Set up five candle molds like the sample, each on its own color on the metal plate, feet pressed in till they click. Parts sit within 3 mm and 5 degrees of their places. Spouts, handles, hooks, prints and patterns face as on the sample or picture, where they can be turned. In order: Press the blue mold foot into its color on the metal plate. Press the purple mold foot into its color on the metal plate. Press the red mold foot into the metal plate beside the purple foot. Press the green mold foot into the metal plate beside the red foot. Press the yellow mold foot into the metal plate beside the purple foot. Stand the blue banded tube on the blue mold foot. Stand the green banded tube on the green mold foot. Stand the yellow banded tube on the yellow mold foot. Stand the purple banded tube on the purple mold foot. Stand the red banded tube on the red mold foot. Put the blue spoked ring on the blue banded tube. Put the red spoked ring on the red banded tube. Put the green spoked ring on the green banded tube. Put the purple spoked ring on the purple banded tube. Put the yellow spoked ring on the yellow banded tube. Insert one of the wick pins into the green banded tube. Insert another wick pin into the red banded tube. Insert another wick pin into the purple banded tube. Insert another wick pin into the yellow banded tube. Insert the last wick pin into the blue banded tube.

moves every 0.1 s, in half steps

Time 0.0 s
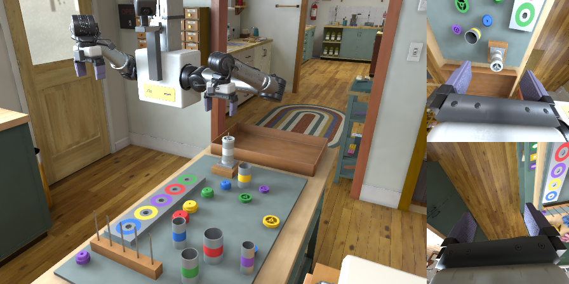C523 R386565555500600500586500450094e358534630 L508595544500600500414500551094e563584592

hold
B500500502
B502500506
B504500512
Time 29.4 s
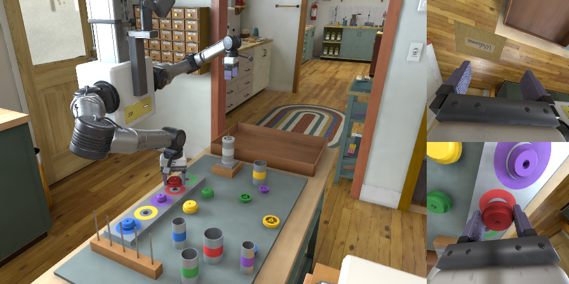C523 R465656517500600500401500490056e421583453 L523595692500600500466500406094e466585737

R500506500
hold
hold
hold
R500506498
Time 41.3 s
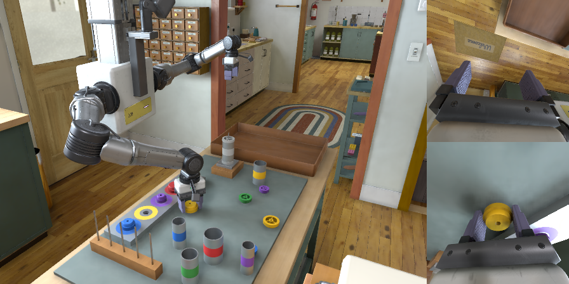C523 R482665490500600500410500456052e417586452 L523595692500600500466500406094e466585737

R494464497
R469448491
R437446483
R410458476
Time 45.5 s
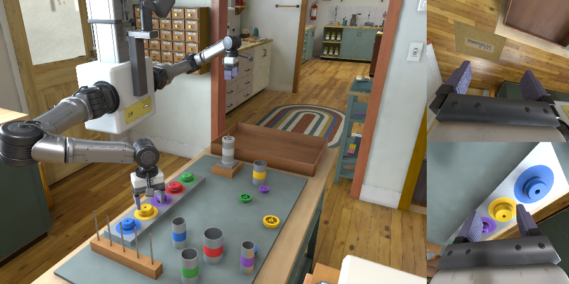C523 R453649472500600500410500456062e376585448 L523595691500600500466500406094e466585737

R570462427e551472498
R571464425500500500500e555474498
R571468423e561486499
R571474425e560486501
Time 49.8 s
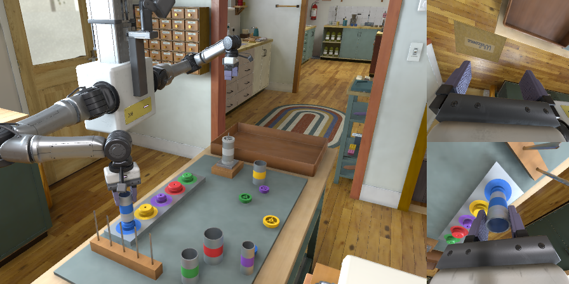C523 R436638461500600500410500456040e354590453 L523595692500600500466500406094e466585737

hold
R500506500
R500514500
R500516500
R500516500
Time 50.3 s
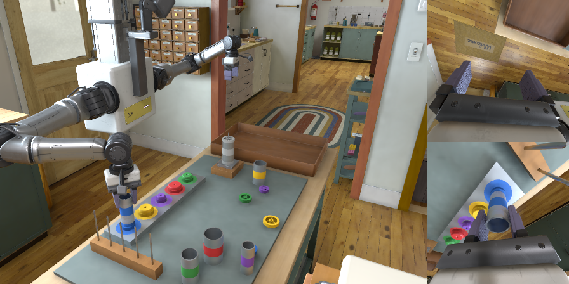C523 R436641461500600500410500456040e354590453 L523595692500600500466500406094e466585737

R500516500
R500518500
R500518500
R500520500
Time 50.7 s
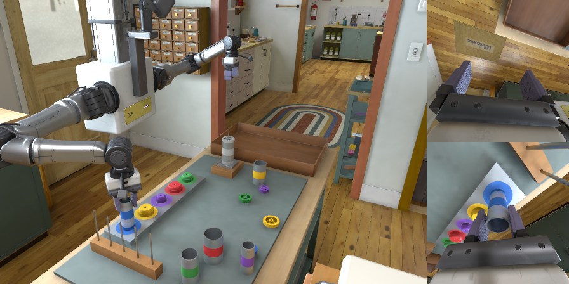C523 R436644461500600500410500456040e355590453 L523595691500600500466500406094e466585737

hold
R500516502
hold
hold
R500508500
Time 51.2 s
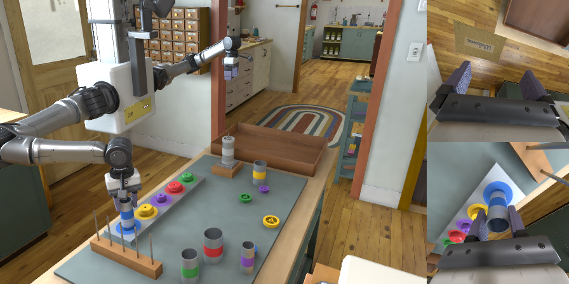C523 R436644461500600500410500456040e355590453 L523595691500600500466500406094e466585737

R500502500500500500515
R500500500
hold
hold
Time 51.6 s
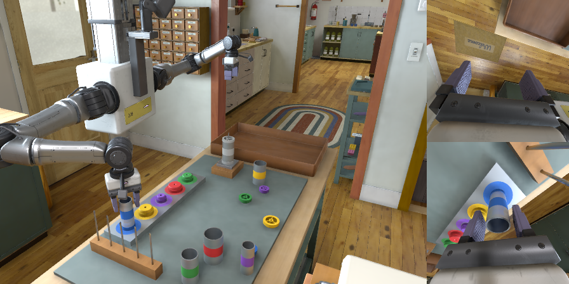C523 R436644461500600500410500456053e355590453 L523595692500600500466500406094e466585737

hold
hold
R500496500
R500480500
R504460496
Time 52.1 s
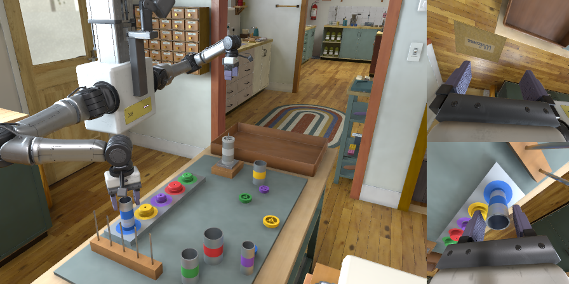C523 R436641461500600500410500456055e355590453 L523595692500600500466500406094e466585737

R518436482498496500500
R538424466500492500503
R560436446500488500500
R576458430500484500507
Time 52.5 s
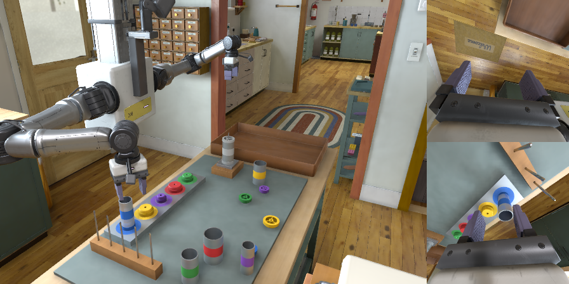C523 R445627452500600500413500450060e361586451 L523595691500600500466500406094e466585737

R583478423500482500500
R585488421500482500500e586462487
R585498421498480500500
R585504419498480500500
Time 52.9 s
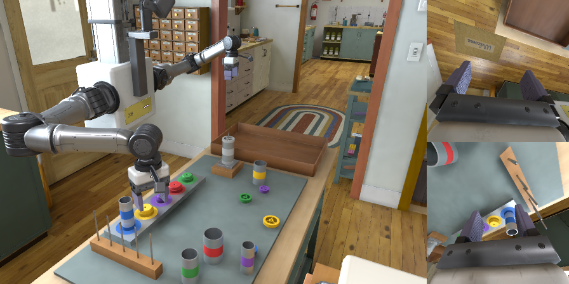C523 R461625438500600501420500440062e380579448 L523595691500600500466500406094e466585737

R585516421498482500500
R585522423498482498500
R581534422498482498500
R576544428498482500500
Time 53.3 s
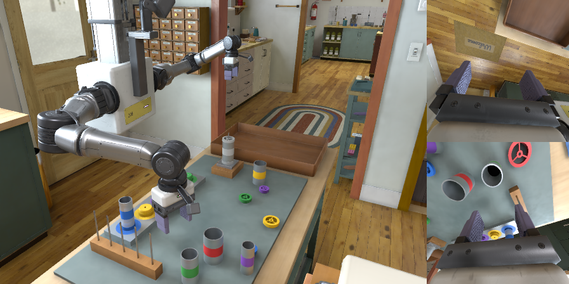C523 R479629421500600501429501430062e402577449 L523595691500600500466500406094e466585737

R561554442498486500500
R540558462498492500500
R518550480498496500500
R505534491
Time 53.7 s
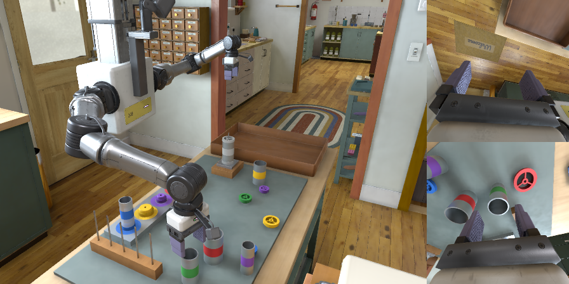C523 R488640413500600500434500425062e417582452 L523595692500600500466500406094e466585737

R500518496
R500508498
R500504500
hold
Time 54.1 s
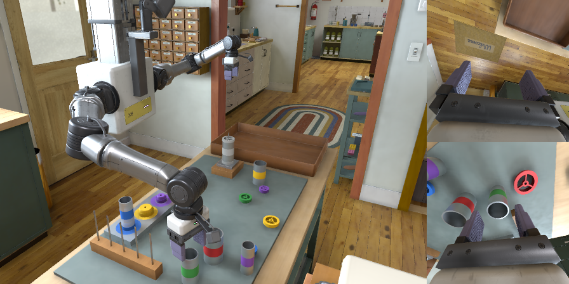C523 R488642413500600500434500425062e418583452 L523595692500600500466500406094e466585737

hold
hold
R500514500
R500528502
R500540502
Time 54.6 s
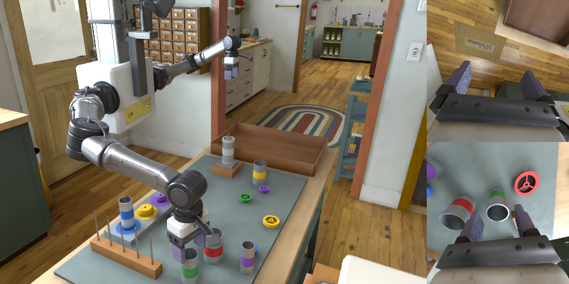C523 R488645413500600500434500425062e418584452 L523595691500600500466500406094e466585737

R500540502500500500478
R500530500
R500516500
R500508500
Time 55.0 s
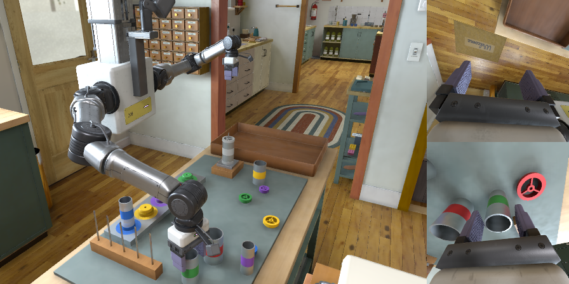C523 R488651413500600500434500425062e419587453 L523595692500600500466500406094e466585737

hold
hold
hold
hold
hold
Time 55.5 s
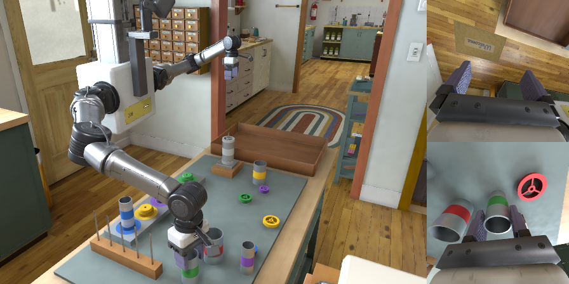C523 R488652413500600500434500425044e419588453 L523595692500600500466500406094e466585737

R500480500
R499462506
R498446534e473464491
R495442566
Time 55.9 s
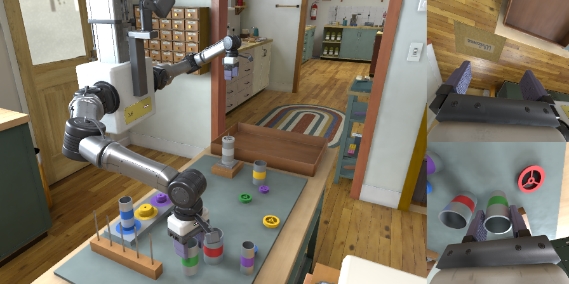C523 R488645416500600500434500425044e416584452 L523595691500600500466500406094e466585737

R490452591
R488466605
R490476612
R490480612
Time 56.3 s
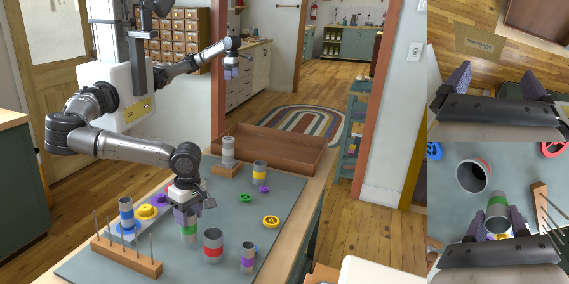C523 R486636439500600499434500425044e406578449 L523595692500600500466500406094e466585737

R489486614e480488498
R489488614e490488499
R489490614e500488502
R489492614
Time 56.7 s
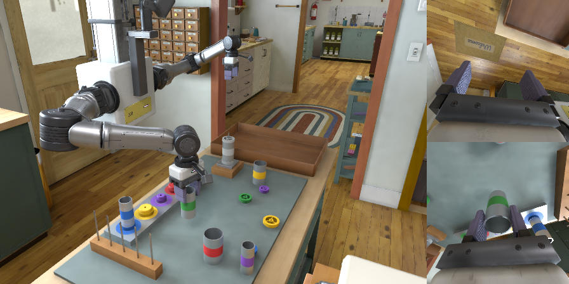C523 R483634463501600499434500425044e403576449 L523595691500600500466500406094e466584737

R489496614
R489494614
R489498616
R489498616
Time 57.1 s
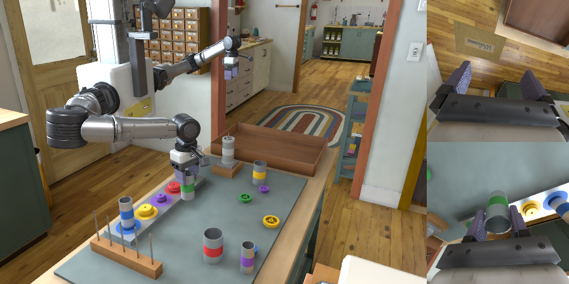C523 R480633486500600499434500425044e407575450 L523595691500600500466500406094e466585737

R489500614e549484513
R489502614e558482519
R489502614e562482521
R489504614
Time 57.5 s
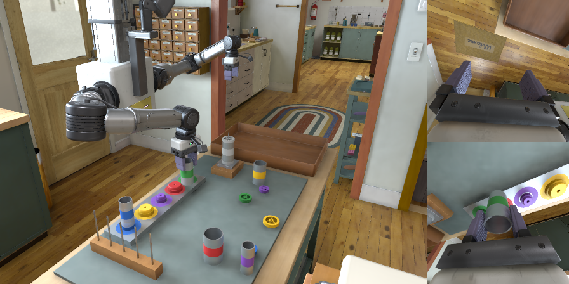C523 R478633510500600499434500425044e419571454 L523595691500600500466500406094e466585737

R489506614
R492510610
R492512594
R494514572e559498535
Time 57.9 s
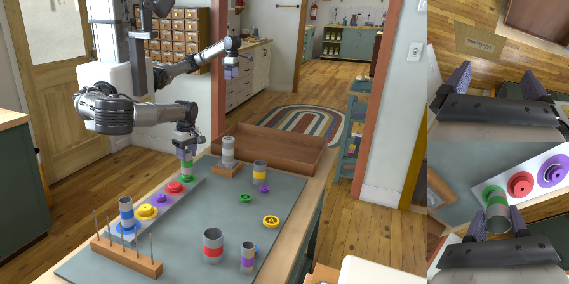C523 R476635531500600499434500425044e435570462 L523595692500600500466500406094e466585737

R495516542e536500522
R498516518
R500510504
R500506500
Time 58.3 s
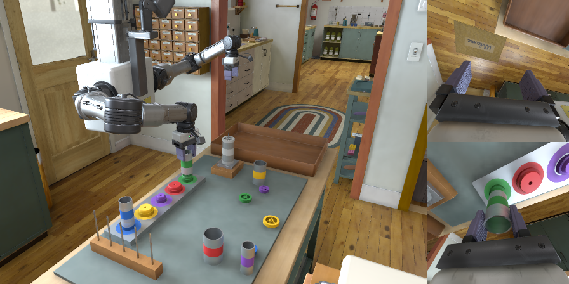C523 R475638535500600500434500425044e440571465 L523595691500600500466500406094e466585737

hold
hold
hold
R500506500
R502512500
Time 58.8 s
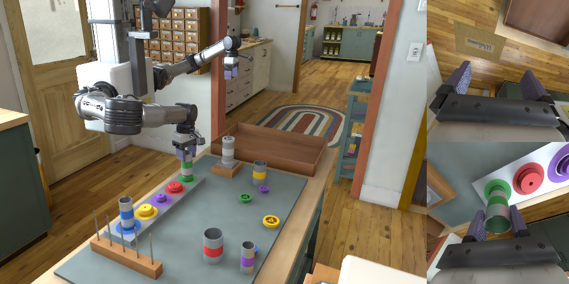C523 R476639535500600500434500425044e440572465 L523595691500600500466500406094e466585737

R502516500
R500516500
R500518500
R500518500
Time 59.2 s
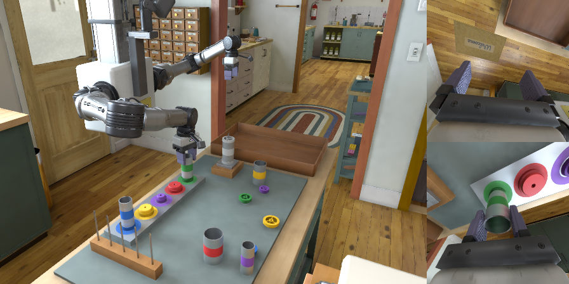C523 R476642535500600500434500425044e441574465 L523595691500600500466500406094e466585737

R500518500
R498518500
R498514500
R498514500500500500500
hold
